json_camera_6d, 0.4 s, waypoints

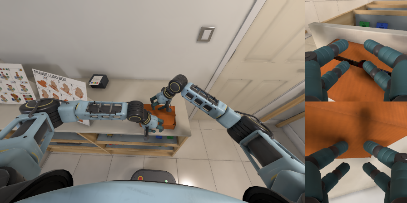R 22 26 621, -41 47 78, -90 -6 -43, 20, tips 18 -18 131, 19 18 131, -19 18 131, -19 -18 131. L 25 149 576, 43 49 76, -90 18 39, 20, tips 18 18 131, 19 -18 130, -19 -18 131, -19 19 131. Base. Head 4 52. Camera 1448, 0 -62 -79
{"right": {"position": [0.022, 0.026, 0.621], "rotation": [0.154, 0.878, -0.452, -0.899, -0.065, -0.432], "gripper": 0.020, "thumb": [0.018, -0.018, 0.131], "index": [0.019, 0.018, 0.131], "middle": [-0.019, 0.018, 0.131], "ring": [-0.019, -0.018, 0.131]}, "left": {"position": [0.025, 0.149, 0.576], "rotation": [-0.059, 0.851, -0.522, -0.903, 0.178, 0.392], "gripper": 0.020, "thumb": [0.018, 0.018, 0.131], "index": [0.019, -0.018, 0.130], "middle": [-0.019, -0.018, 0.131], "ring": [-0.019, 0.019, 0.131]}, "base": [0.000, 0.000, 0.000], "head": [0.069, 0.902]}

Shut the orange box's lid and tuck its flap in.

{"right": {"position": [0.022, 0.036, 0.625], "rotation": [0.154, 0.877, -0.455, -0.899, -0.067, -0.432], "gripper": 0.022, "thumb": [0.019, -0.019, 0.132], "index": [0.019, 0.019, 0.131], "middle": [-0.019, 0.017, 0.131], "ring": [-0.019, -0.018, 0.131]}, "left": {"position": [0.027, 0.135, 0.597], "rotation": [-0.057, 0.937, -0.343, -0.898, 0.102, 0.427], "gripper": 0.020, "thumb": [0.018, 0.019, 0.131], "index": [0.019, -0.018, 0.131], "middle": [-0.019, -0.018, 0.131], "ring": [-0.019, 0.018, 0.131]}, "base": [0.000, 0.000, 0.000], "head": [0.069, 0.902]}
